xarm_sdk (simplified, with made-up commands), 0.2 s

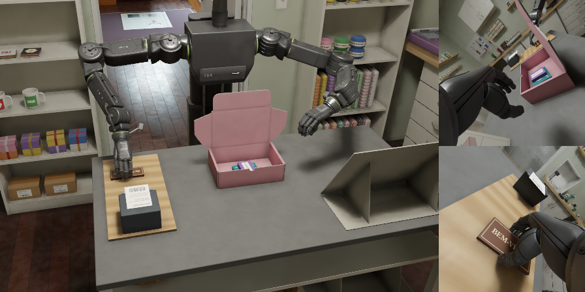R 431 -426 23, 2 0 -100, 100 2 2, 49, tips 13 9 105, 18 71 105, 3 72 105, -10 71 102, -23 68 92. L 525 213 165, 8 -33 -94, -24 91 -34, 36, tips 12 -15 104, 18 -63 105, 3 -64 106, -11 -64 102, -23 -66 92. Base. Camera 1842 -432 975, -83 20 -52, 23 97 1
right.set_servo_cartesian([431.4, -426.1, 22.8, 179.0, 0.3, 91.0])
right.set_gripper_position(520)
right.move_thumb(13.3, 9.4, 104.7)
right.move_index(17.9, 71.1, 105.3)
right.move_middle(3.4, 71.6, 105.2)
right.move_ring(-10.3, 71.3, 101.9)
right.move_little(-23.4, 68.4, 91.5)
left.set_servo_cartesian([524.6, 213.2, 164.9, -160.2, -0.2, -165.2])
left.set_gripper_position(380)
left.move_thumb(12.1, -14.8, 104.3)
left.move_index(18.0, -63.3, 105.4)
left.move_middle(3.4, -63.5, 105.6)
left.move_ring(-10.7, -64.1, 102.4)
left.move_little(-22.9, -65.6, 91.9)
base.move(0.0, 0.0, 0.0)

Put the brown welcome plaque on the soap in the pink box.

right.set_servo_cartesian([431.6, -425.6, 24.6, 179.0, 0.3, 91.0])
right.set_gripper_position(362)
right.move_thumb(13.7, 39.5, 97.7)
right.move_index(17.6, 53.7, 102.6)
right.move_middle(3.4, 61.0, 103.5)
right.move_ring(-10.4, 66.5, 102.1)
right.move_little(-23.4, 67.0, 91.5)
left.set_servo_cartesian([524.5, 213.2, 164.9, -160.1, -0.1, -165.2])
left.move_thumb(12.3, -15.5, 104.3)
left.move_middle(3.5, -63.8, 104.8)
left.move_little(-23.0, -65.7, 91.9)
base.move(0.0, -0.2, 0.0)
